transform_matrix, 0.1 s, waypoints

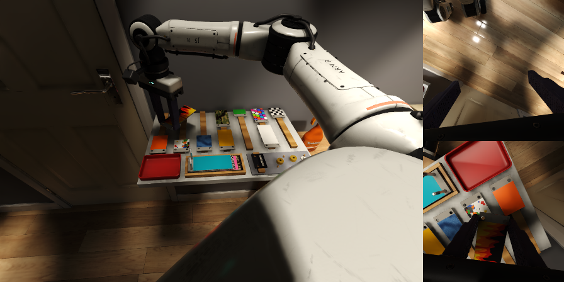R 557 -226 102, 1 -1 -100, 96 28 1, 55. L 405 245 255, 0 0 -100, 0 100 0, 128. Base. Head -40 46. Camera 131 -52 462, 53 -45 -72, -65 -76 0
right matrix: -0.277 0.961 0.015 0.557 0.961 0.277 -0.008 -0.226 -0.011 0.012 -1.000 0.102; gripper: 0.055
left matrix: -1.000 -0.001 0.000 0.405 -0.001 1.000 -0.001 0.245 0.000 -0.001 -1.000 0.255; gripper: 0.128
base: 0.000 0.000 0.000
head: -0.706 0.801

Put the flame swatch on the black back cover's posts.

right matrix: -0.115 0.993 0.003 0.532 0.993 0.115 -0.004 -0.226 -0.004 0.002 -1.000 0.103; gripper: 0.044
left matrix: -1.000 -0.001 0.000 0.405 -0.001 1.000 0.000 0.245 0.000 0.000 -1.000 0.254
base: 0.000 0.000 0.001
